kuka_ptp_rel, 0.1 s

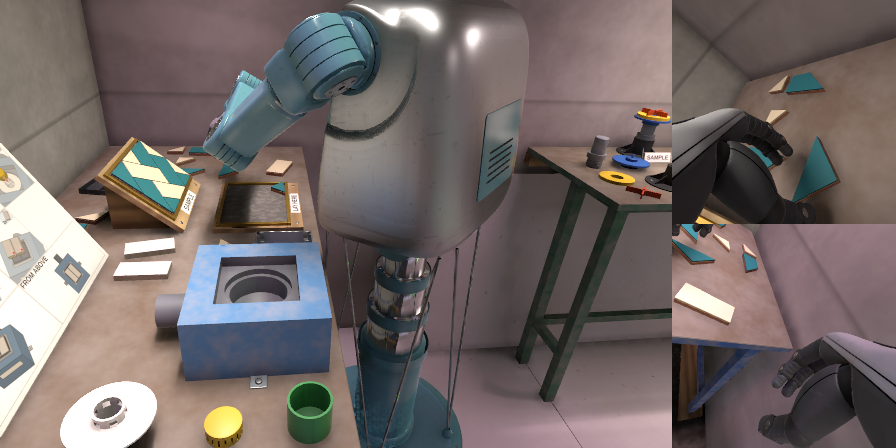R joints 72 86 -90 142 -146 61 -108, 369 -310 114, 0 0 -100, 100 -1 0, 32, tips 15 23 124, 24 70 125, 7 70 126. L joints 55 0 -54 74 8 -84 58, 577 4 64, -1 -1 -100, -99 -12 1, 56, tips 15 -11 124, 24 -82 126, 6 -82 125. Torso joints 341. Base. Camera -367 776 490, 52 -72 -47, -79 -61 5

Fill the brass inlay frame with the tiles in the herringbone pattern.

R: PTP_REL {A1 -0.18, A2 -0.11, A3 -0.15, A4 -0.13, A5 -0.30, A6 -0.11, A7 0.14}
L: PTP_REL {A1 1.34, A2 -1.34, A3 -1.06, A4 -3.40, A5 0.28, A6 0.12, A7 3.40}
L: GRIP(56.1)
SET_torso({t1 1.3})
